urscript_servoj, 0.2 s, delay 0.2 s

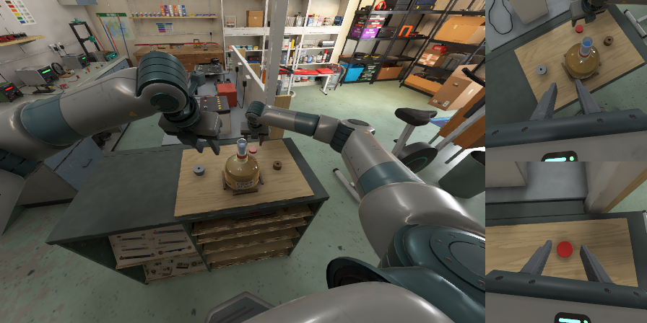R joints 74 44 -77 88 -125 81 69, 765 -355 953, 38 -18 -91, -42 -91 0, 66. L joints 92 12 -71 118 -105 98 69, 533 -83 1170, 38 -24 -89, -54 -84 0, 43. Torso joints 763. Camera 133 -33 1492, 67 -27 -69, -38 -93 0
servoj([1.2882, 0.7606, -1.3512, 1.5293, -2.1882, 1.4204, 1.2090]) # right
rq_move(123) # right
servoj([1.6045, 0.2085, -1.2391, 2.0544, -1.8408, 1.7091, 1.2100]) # left
rq_move(170) # left
set_torso([0.763])

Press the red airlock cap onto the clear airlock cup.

servoj([1.2865, 0.7599, -1.3513, 1.5265, -2.1886, 1.4169, 1.2077]) # right
servoj([1.6293, 0.3375, -1.2256, 2.2171, -1.7521, 1.7178, 1.2887]) # left
